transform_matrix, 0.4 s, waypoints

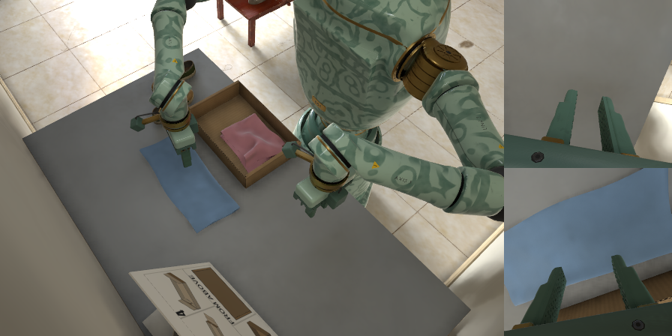R 593 -42 87, 3 3 -100, -19 -98 -4, 52. L 460 292 174, -1 0 -100, -100 0 1, 25. Base. Camera 801 499 926, -33 -41 -85, -80 60 2
right matrix: 0.981 -0.193 0.027 0.593 -0.194 -0.981 0.031 -0.042 0.020 -0.036 -0.999 0.087; gripper: 0.052
left matrix: 0.002 -1.000 -0.007 0.460 -1.000 -0.002 0.001 0.292 -0.001 0.007 -1.000 0.174; gripper: 0.025
base: 0.000 0.000 0.000

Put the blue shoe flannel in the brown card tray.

right matrix: 1.000 -0.010 -0.005 0.600 -0.010 -1.000 0.018 -0.029 -0.005 -0.018 -1.000 0.082
left matrix: 0.002 -1.000 -0.007 0.460 -1.000 -0.002 0.000 0.292 0.000 0.007 -1.000 0.174
